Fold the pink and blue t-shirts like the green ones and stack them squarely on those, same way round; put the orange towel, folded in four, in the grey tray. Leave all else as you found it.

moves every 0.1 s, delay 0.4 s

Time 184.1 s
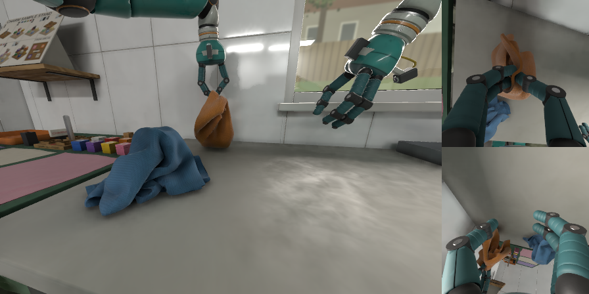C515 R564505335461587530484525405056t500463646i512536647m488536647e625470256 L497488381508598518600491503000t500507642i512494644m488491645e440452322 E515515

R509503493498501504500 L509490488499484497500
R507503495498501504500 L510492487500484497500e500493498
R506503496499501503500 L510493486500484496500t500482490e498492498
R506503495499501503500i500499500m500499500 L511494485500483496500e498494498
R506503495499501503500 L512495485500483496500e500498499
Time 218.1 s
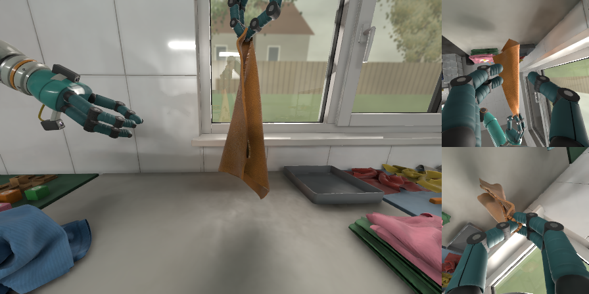C515 R515465337473592527428462558000t500496641i512505644m488507645e581452284 L454509329584548526481481596040t500529646i512472647m488472647e371487247 E500515

R499499499496516505500 L502505498498497494500
R498499499496516505500 L502506498498497495500
R498499499496516504500 L502505499498497495500
R498498499496516504500 L502505499497497495500
R498498499496516505500 L502505499497497495500
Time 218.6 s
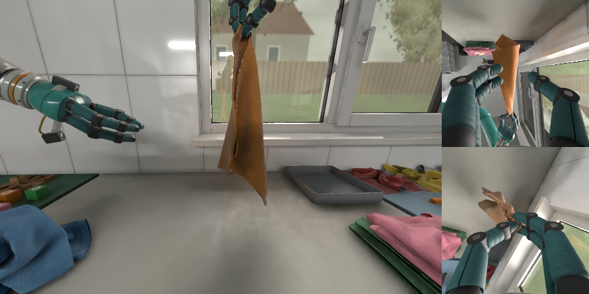C515 R514465336473592528453462579000t500497641i512505644m488507645e580452284 L455512329587541529474488596040t500529646i512472647m488472647e370491245 E500515

R498499499496515505500 L502505499498496495500
R499499499496514504500 L502505499498497495500
R499499499497512503500 L501504499498498496500
R499499499498508503500 L501502499499498497500
R499499500498505502500 L501502499
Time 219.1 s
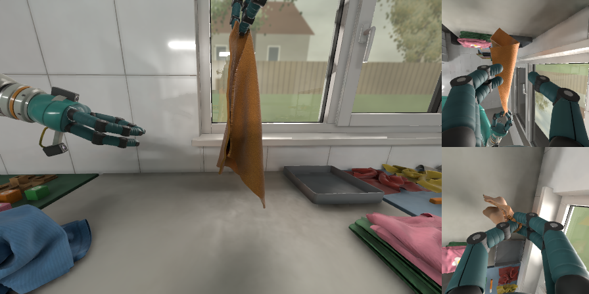C515 R513464336474592530482465592000t500497641i512505644m488507645e580451284 L456515328588534532468496594040t500529646i512472647m488472647e370494242 E500515

R500500500499503501500 L501501500500500499500
hold
R500500500
hold
hold
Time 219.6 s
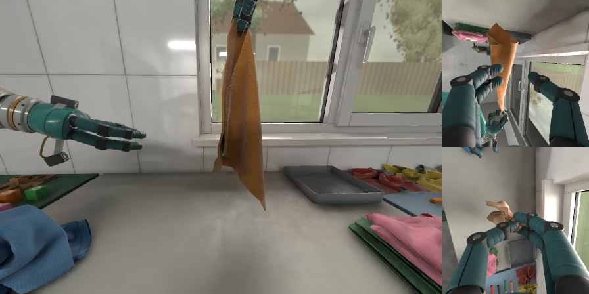C515 R512463336474592530500469595000t500497641i512505644m488507645e579451284 L456516328589530535464499593040t500529646i512472647m488472647e370497241 E500515

hold
hold
hold
hold
hold
